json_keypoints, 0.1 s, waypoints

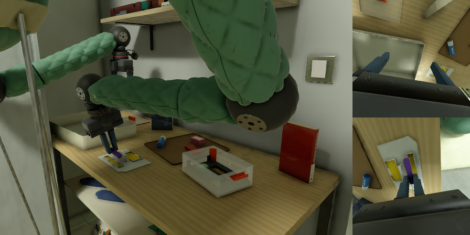R 428 275 792, 24 3 -97, -97 4 -24, 13. L 623 509 945, 0 0 -100, 0 -100 0, 110. Camera 54 -447 1097, 65 71 -25, 74 -68 -1
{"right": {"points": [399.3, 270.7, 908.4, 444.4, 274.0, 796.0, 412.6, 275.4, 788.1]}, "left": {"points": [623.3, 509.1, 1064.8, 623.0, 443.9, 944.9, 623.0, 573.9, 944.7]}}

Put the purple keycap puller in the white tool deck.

{"right": {"points": [396.8, 270.6, 898.0, 439.6, 274.2, 785.1, 412.0, 275.3, 778.2]}, "left": {"points": [623.4, 508.6, 1064.6, 623.3, 443.5, 944.6, 623.2, 573.5, 944.6]}}
